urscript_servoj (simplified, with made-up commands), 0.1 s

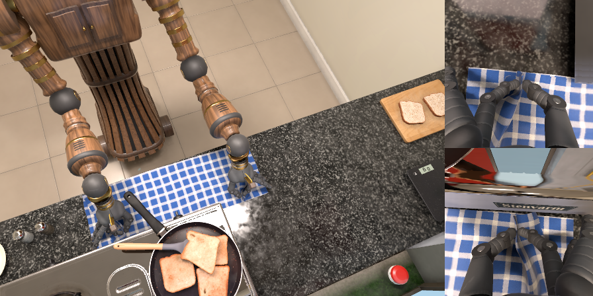R joints 27 -12 73 -11 -70 86, 713 -128 21, 50 3 -86, 12 -99 3, 1, tips 0 -13 145, 23 100 131, 0 6 147, -23 96 135. L joints 32 10 65 12 -68 86, 742 323 23, 50 -2 -87, 0 -100 2, 2, tips 0 13 145, 23 -101 130, 0 -6 147, -23 -101 131. Torso joints 828. Camera 976 56 1257, -32 20 -93, 37 93 7
right: servoj([0.4661, -0.2095, 1.2797, -0.1891, -1.2247, 1.4995])
right: rq_move(253)
right: set_thumb([0.000, -0.013, 0.145])
right: set_index([0.023, 0.100, 0.131])
right: set_middle([0.000, 0.006, 0.147])
right: set_ring([-0.023, 0.096, 0.135])
left: servoj([0.5611, 0.1732, 1.1430, 0.2106, -1.1925, 1.4938])
left: rq_move(252)
left: set_thumb([0.000, 0.013, 0.145])
left: set_index([0.023, -0.101, 0.130])
left: set_middle([0.000, -0.006, 0.147])
left: set_ring([-0.023, -0.101, 0.131])
set_torso([0.828])

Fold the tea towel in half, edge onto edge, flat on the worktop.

right: servoj([0.4644, -0.2093, 1.2827, -0.1888, -1.2257, 1.4991])
right: rq_move(255)
right: set_thumb([0.000, -0.012, 0.145])
right: set_middle([0.000, 0.004, 0.146])
right: set_ring([-0.023, 0.101, 0.130])
left: servoj([0.5594, 0.1731, 1.1467, 0.2099, -1.1937, 1.4942])
left: rq_move(255)
left: set_thumb([0.000, 0.012, 0.144])
left: set_index([0.023, -0.101, 0.131])
left: set_middle([0.000, -0.005, 0.146])
